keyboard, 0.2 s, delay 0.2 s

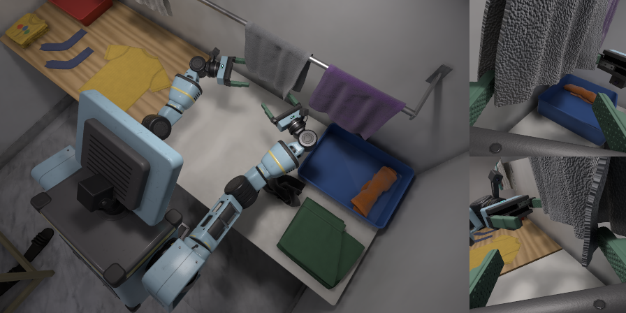R 120 913 574, -51 0 86, 86 1 51, 100. L 14 913 703, 98 1 -17, -17 0 -98, 101. Base. Camera 1267, -4 94 35, 100 5 0

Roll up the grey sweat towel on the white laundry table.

R> x5 L> d2 r1 s5 e1 x6
